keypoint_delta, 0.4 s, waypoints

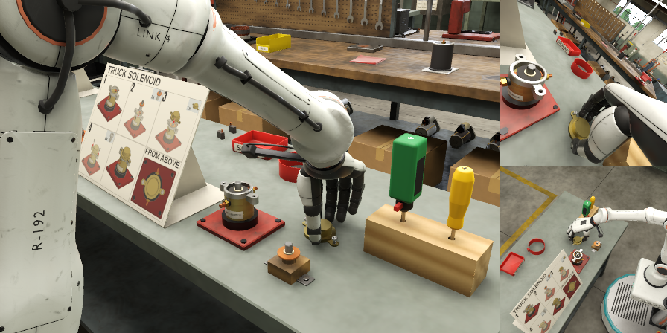R 112 474 760, 1 100 4, 30 -4 95, 54, tips 21 29 177, 30 104 179, 5 105 178, -18 102 173, -40 105 155. Base. Camera 499, -2 42 91, 100 4 0

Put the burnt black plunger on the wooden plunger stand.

R500488500499501495502501504t500499500i500501500m500501500r500502500l500503500 B500500500
